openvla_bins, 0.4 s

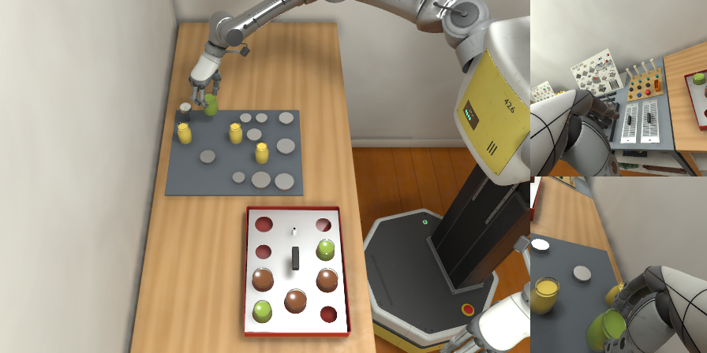R -178 -249 1545, 0 55 84, -64 64 -42, 37, tips 14 23 134, 26 76 136, 7 75 135, -11 45 62. L 379 295 890, 0 55 83, 85 -44 28, 104, tips 9 10 133, 25 -112 135, 6 -113 135, -11 -113 131. Base. Camera 1268, 0 -55 -83

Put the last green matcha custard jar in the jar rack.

155 166 69 127 126 125 53 128 130 127 128 127 128 128 127 128 128 129 127 128 128 128 128 128 128 255 128 128 128 128 128 128 128 128 128 128 128 128 128 128 128
